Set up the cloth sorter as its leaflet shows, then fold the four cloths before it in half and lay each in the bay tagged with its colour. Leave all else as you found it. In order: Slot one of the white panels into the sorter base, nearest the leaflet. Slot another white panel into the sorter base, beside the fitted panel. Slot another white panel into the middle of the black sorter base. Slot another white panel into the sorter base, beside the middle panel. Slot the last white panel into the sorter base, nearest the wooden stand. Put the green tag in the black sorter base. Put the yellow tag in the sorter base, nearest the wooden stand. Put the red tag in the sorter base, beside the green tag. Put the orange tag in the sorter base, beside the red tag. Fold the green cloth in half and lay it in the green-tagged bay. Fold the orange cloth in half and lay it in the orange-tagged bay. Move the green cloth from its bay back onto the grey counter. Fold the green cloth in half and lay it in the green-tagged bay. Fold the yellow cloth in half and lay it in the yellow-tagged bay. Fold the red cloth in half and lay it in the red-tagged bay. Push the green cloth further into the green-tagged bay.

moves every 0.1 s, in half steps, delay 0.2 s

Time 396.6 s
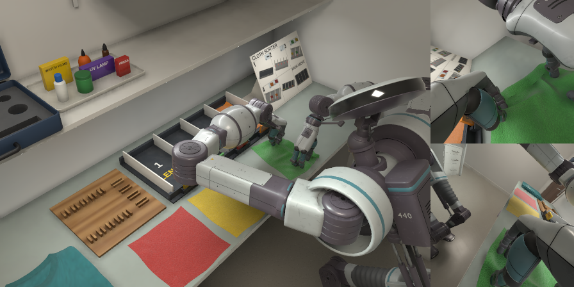C539 R598778565499600499434499425039t521509653i530568654m505569654e723716608 L573778599501600501434501425000t520448651i530431655m505432654e486713490

Rt501513502i500498501
Rt501519500i500494499 Li501499499
R498506500498500502500t500521499i501494499 Li501500499
Rt499523498i501494499m499500500 Li501503498
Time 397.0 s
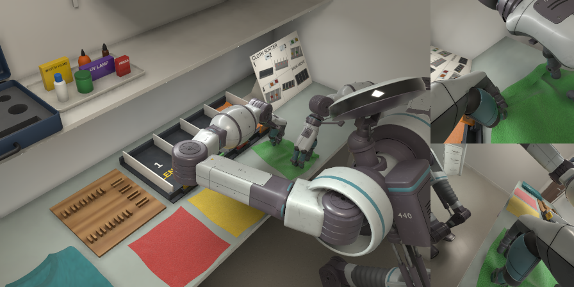C539 R599778565499600500434499425033t522515654i530570655m506569654e724716607 L573778599501600501434501425000t522447651i530430656m505432654e486713490

Rt498522497i500501500 Li500507498
R498508498t498522496i499503500 Li499508498
Rt499521496i499504501 Li498506499
Rt500520495 Li497506499
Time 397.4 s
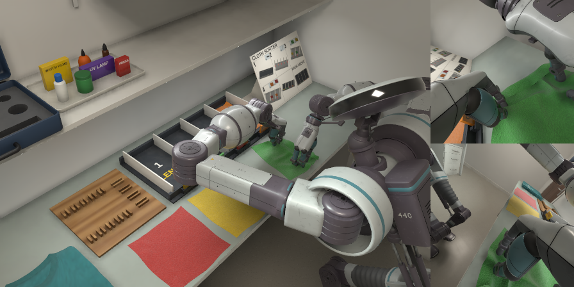C539 R599778565500600500434500425017t521529654i530564654m506569654e724716608 L573778599501600501434501425000t524446651i531428655m505432654e486713490

Rt502516497
Rt506512499i501505502 Li498508498
Rt508511499i501507502 Li500509497
Rt508510498i501507501 Li501511496
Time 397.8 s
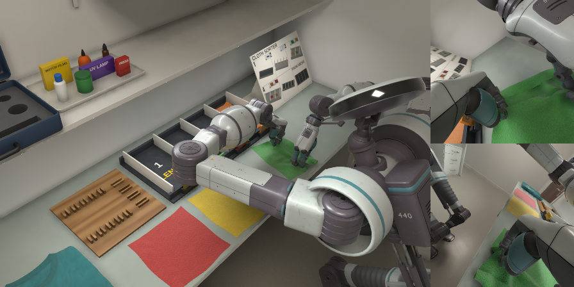C539 R598778565499600499434498425000t519549650i529566654m505568654e724716607 L573778599501600501434502425000t523447652i529430655m505432654e486713490

Li502510496
Rt506507498 Li501509497
Ri499502500 Li501509496
Ri498500500 Li500510496
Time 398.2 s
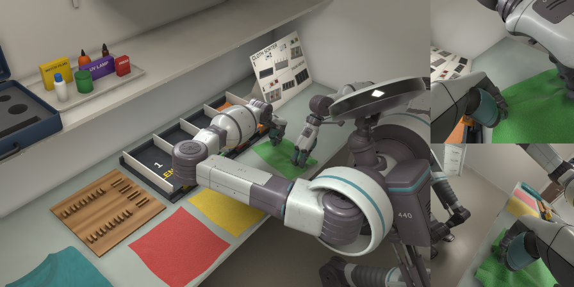C539 R598778565499600499434498425000t522553651i531570655m505568654e724716607 L573778600501600501434502425000t523448652i530430655m505432654e486713491

Rt499493502i499499500m500499500 Lt497505501i499502499
Ri500496500m500496500 L500504498m500504500
Ri500501500m500495500 Lm500505500
Rm500495500 L498502500t499503501i499501500
Rm500495500 Lt500501500i499501499m501501499
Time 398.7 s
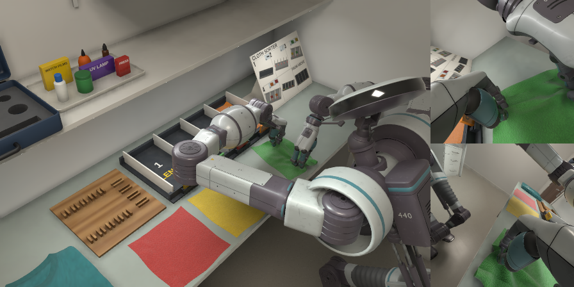C539 R598778565499600499434498425000t522550652i530569654m505567654e724716607 L573778599501600501434502425000t523450652i531431655m505432654e486713490

Rt500504499i500495499m501499499 Lt501490497i499508497m501503498
Rt501514495i500488496m501496497 Lt502481493i499514495m501505497
Rt502523491i500482494m501494496 Lt503476491i500516494m500507497
hold
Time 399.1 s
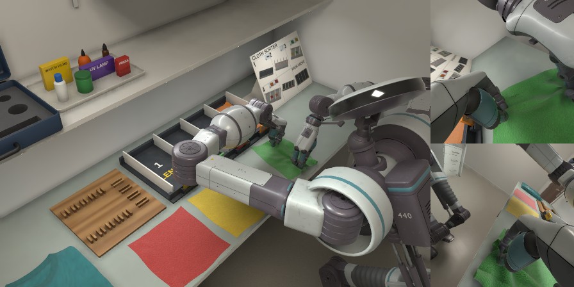C539 R598778564498600499434498425000t522549653i530570654m505563655e724716607 L573778599501600501434501425000t522451652i529433654m506436654e486713490

hold
Rt504518493i498486494m500496498 Lt502477491i498516493m501506497
L502502500
Rm500495498
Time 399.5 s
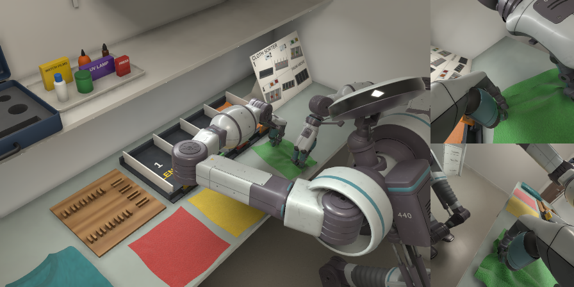C539 R598778565499600499434498425000t521555651i531565654m506560652e724716607 L573778599501600501434501425000t522450652i531433654m505438653e486713490

Ri499485494
hold
Rt504518492
hold
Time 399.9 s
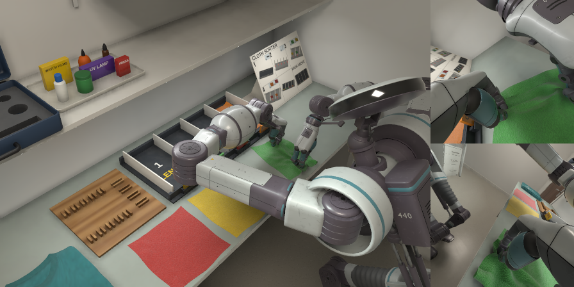C539 R598778565498600499434498425000t520556651i531566654m505560653e724716607 L573778599501600501434501425000t521449652i529433654m506438653e486713490

Rm501494497
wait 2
R502502500 L498500500
R502498500 L498496500
R502492500 L496488498
R502484502 L496482496
R502478502 L494478494e494484492
R502476502 L492476492e492482488
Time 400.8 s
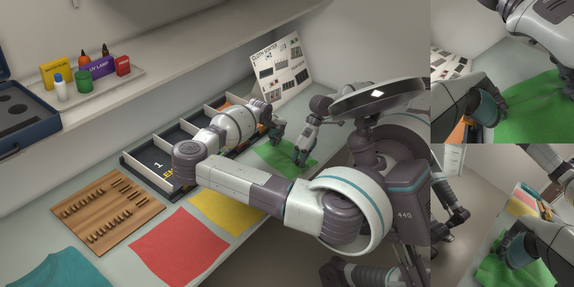C539 R598777565499600499434498425000t520556651i531565654m505560653e724716607 L573777599501600501434501425000t521449652i529433654m506438653e486713490

R500474500 L490474494502500498500e492484488
R500474500 L492474494
R500476500 L492476492
R500476502m501496497 L490474492
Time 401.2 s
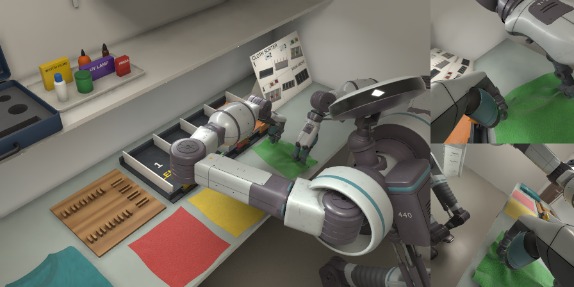C539 R599772565498600499434498425000t520556651i531565654m505560653e725714607 L571772598501600502434502425000t521449652i529433654m506438653e484709488

R500474500498500500500t504517493i498486494m501497498 L490474492
R502474500t502509496i499491496m500499499 L490474492
R502478500t501502499i499496499m500501501 L492478492502502498500
R500480500t500494501i500501500m499504502 L492480492
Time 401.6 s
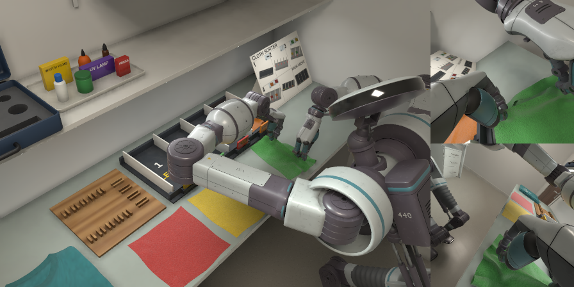C539 R599767565498600498434498425000t520556651i531565654m505560653e725713607 L569767596502600502434503425000t521449652i529433654m506438653e483707485

R498486502 L494486494
R500490502 L496488498
R500494500 L498494500
Rt501506498i500495499m501498499
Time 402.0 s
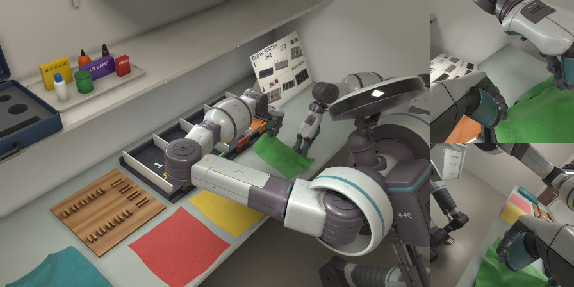C539 R599762565498600498434497425000t520552651i531567654m505563654e725712607 L568762594503600503433504425000t521449652i529433654m506438653e482706483

R500500500t503516494i499489496m501494497
Rt503522491i499485494m501492496
Rt503515494i499490495m501495497
Rt502507497i499495498m501498499
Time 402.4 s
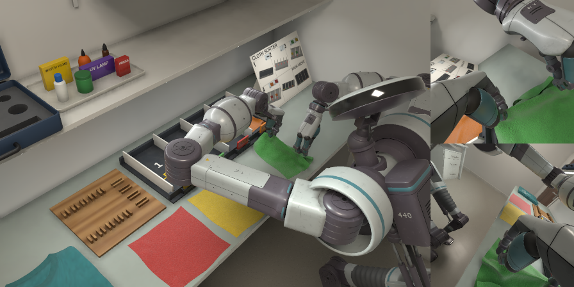C539 R599762565498600498434498425000t520553651i531565654m505563654e725712607 L567761594503600503433504426000t521449652i529433654m506438653e481706483

Rt501499500i499500500m500501500
Rt500496501i500502501m500502501
Rt500496501
hold
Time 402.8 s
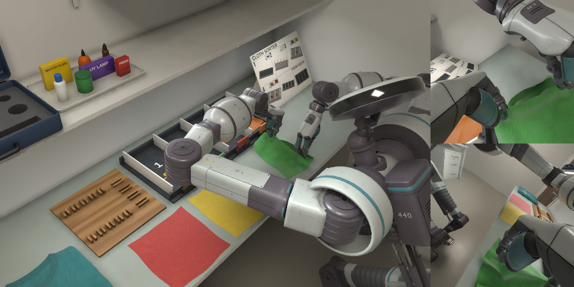C539 R599762565499600498434498425000t520553651i531565654m505563654e725712607 L567762594503600503433504426000t521449652i529433654m506438653e481706483

Rt500499500
Rt501509497i499494497m500497498
Rt503518494i499488495m501494497
Rt503522491i499486493m501492496
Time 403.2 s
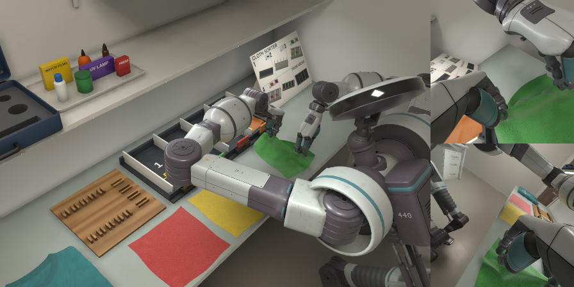C539 R599762565499600498434498425000t520550651i531567655m505564654e725712607 L567762594503600503433504426000t521449652i529433654m506438653e481706483

Rt502514495i499491496m501495498
Rt501507497i499494498m500497499
Rt501499499i499501500m500504500
Rt500480502i501517502m499516501
Rt500466503i501527503m499530502
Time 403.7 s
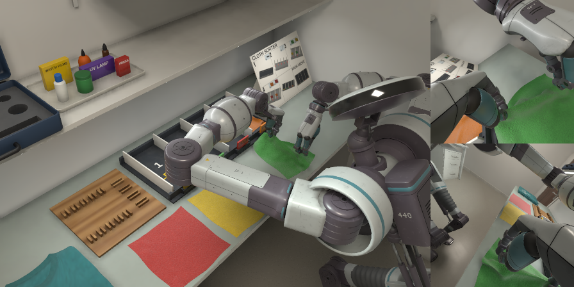C539 R599762565499600498434498425000t520554650i532565654m506562654e725712607 L567762594503600503433504426000t521449652i529433654m506438653e481706483

Rt500466502i500530501m500530501
Ri498520500
Rt500492500
Rm500503500
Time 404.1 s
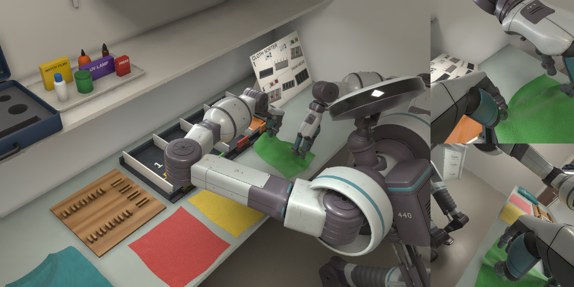C539 R599762565499600498434497425043t520526653i532589656m505589655e725712607 L567762594503600503433504426000t521449652i529433654m506438653e481706483

Ri500500499m500501500
Rt501501500
hold
Ri499499500
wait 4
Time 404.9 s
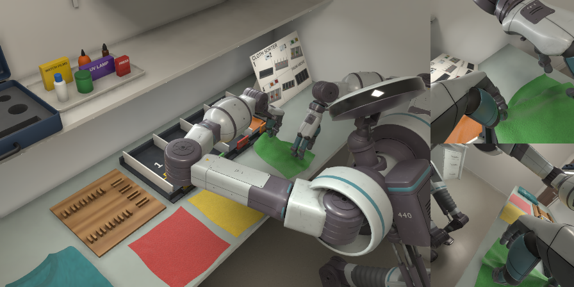C539 R599762565499600498434498425058t521518653i530597655m505597655e725712607 L567762594503600503433504426000t521449652i529433654m506438653e481706483

hold
R500504500
R500508500 L500502500
R500512500 L500504500
R500516500 L500508500
R500520500 L500508500
R500524502 L502508500
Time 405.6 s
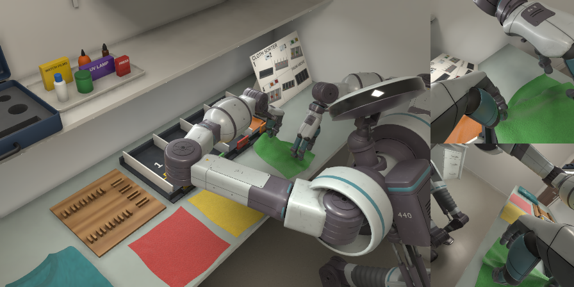C539 R599763565499600498434497425058t521518653i530597655m505597655e725713607 L567762594503600503433504426000t521449652i529433654m506438653e481706483

R498524502 L502508500e500494500
R498524502 L502510500e500496500
R500526500 L500510500
R500528500502500500500 L500512498
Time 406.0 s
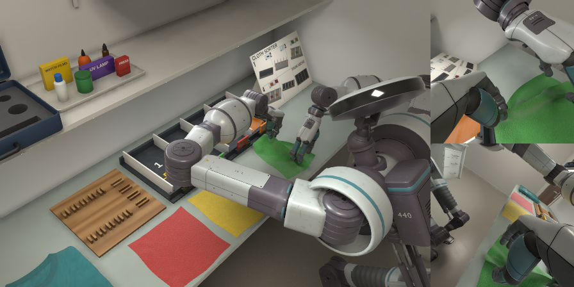C539 R599768566499600498434497425058t521518653i530597655m505597655e725714607 L568764594503600503433504426000t521449652i529433654m506438653e482706483

R500526502 L500510500
R500524502 L500510500500498502500
R500522500 L500508500
R500520500 L502506500498500500500
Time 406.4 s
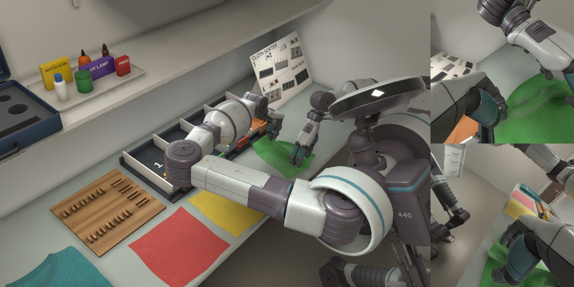C539 R599774566499600499434498425058t521518653i530597655m505597655e725715607 L568766594503600503433504426000t521449652i529433654m506438653e482707483

R498516500 L502506500
R498512502
R500506500
R500506500500500500500
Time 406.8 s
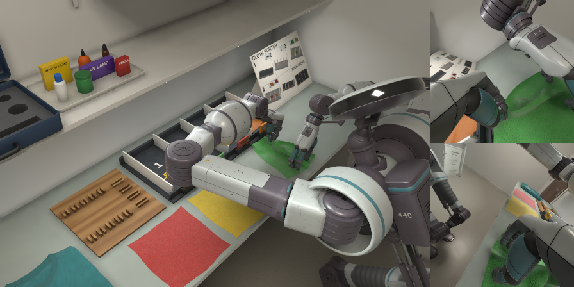C539 R599778566499600499434498425059t521518653i530597655m505597655e724716607 L568767594502600502434503425000t521449652i529433654m506438653e482708483

Rt500501501
hold
Ri500499500m500499500
R500504500t500502500
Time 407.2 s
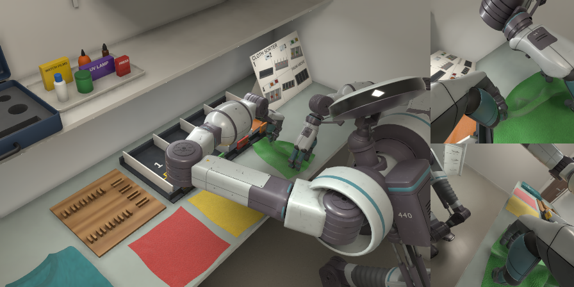C539 R598778566499600499434499425059t521518653i530597655m505597655e724716607 L568768594502600502434503425000t521449652i529433654m506438653e482708483

R500502500t500511498i500493499m501496499
R500498500t501519497i500488498m501494498
R500494500t501520496i500487498m500493498
R498488498t500494501i500504501m500501501
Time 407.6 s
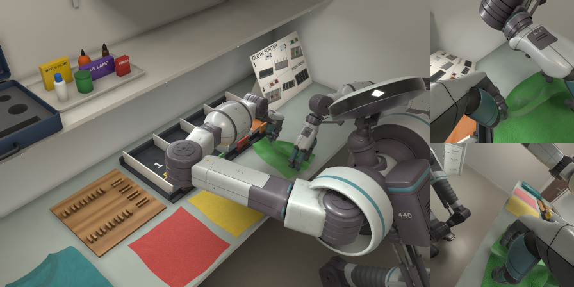C539 R598778566499600500434499425055t522520653i530595655m506596654e724716607 L568768594502600502434503425000t521449652i529433654m506438653e482708483

R496486496t499487502
R492490494
R492496494
hold
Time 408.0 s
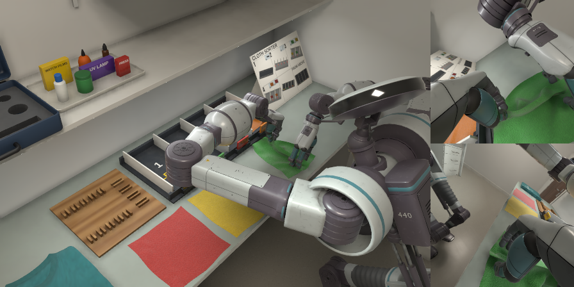C539 R598776566499600499434498425045t522526653i530592654m506593654e724716607 L568768594502600502434503425000t521449652i529433654m506438653e482708483

hold
hold
R494512496t500504500i500496500m500497500
R490522494t500506500i500495500m500495500
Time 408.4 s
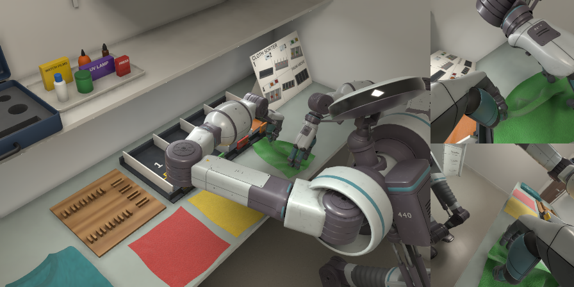C539 R597775565499600499434499425052t521521653i530594655m506594655e722717608 L568768594502600502434503425000t521449652i529433654m506438653e482708483

R492518496i500495500m500495500
Rt500504500i500494500m500495500
Ri500494500m500495500
R500506500t500505500i500494500m500495500
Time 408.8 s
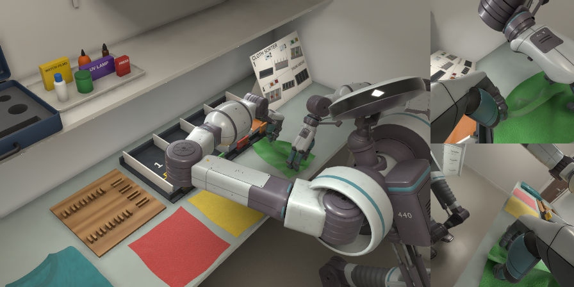C539 R596778564499600499434499425045t522524653i530590655m506590655e721719609 L568768594502600502434503425000t521449652i529433654m506438653e482708483

Rt500505500i500493500m500495500
Rt500506500i500493500m500494500
Rt500507500i500495500m500494500
Rt500506500i500497499m500494500
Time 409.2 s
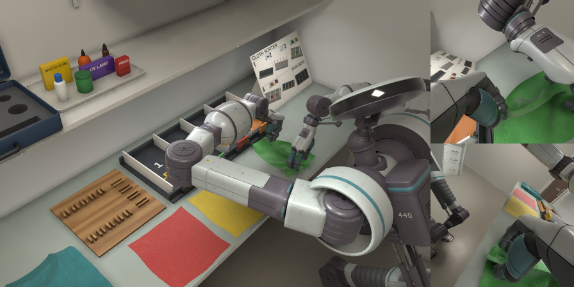C539 R596778564499600499434499425040t522525654i530587655m506585655e721719609 L568768594502600502434503425000t521449652i529433654m506438653e482708483

Rt500507500m500494500
Rt500507500m500494500
Rt500507500m500494500
Rt500508499m500494500
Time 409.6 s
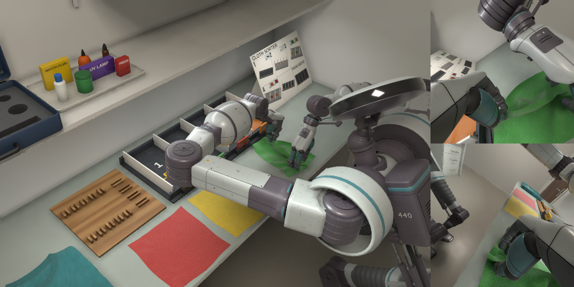C539 R596777564499600499434499425030t522530654i530583655m506577655e721719609 L568768594502600502434503425000t521449652i529433654m506438653e482708483

Rt500510499m500494500
Rm500494500
Rt500510499m500494500
Rt500511499m500494500
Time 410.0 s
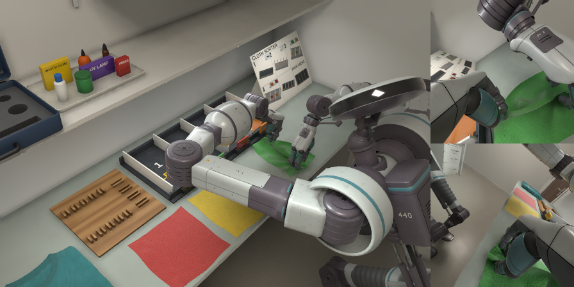C539 R596777564499600500434500425024t522532654i530583655m506570655e721719609 L568768594502600502434503425000t521449652i529433654m506438653e482708483

Rt500512498m500494499
Rt500513498
Rt500514498
hold
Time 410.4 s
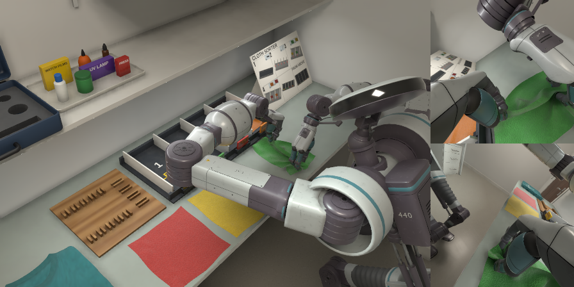C539 R596777564500600500434500425019t522533655i530583655m506563655e721718609 L568768594502600502434503425000t521449652i529433654m506438653e482708483

Rt500512498
Rt500513498
hold
Rt500512498
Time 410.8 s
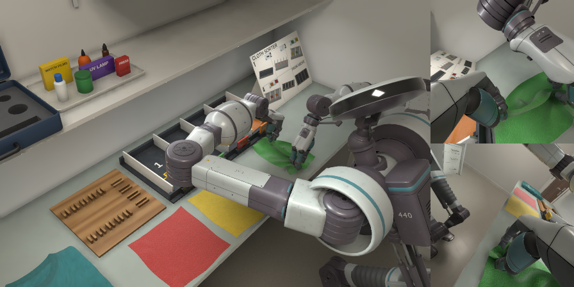C539 R596777564500600500434500425013t521538655i530583655m506561654e721719609 L568768594502600502434503425000t521449652i529433654m506438653e482708483

Rt500512498
Rt500513498
R500506498t500512498
R500504498t500510498i500499500
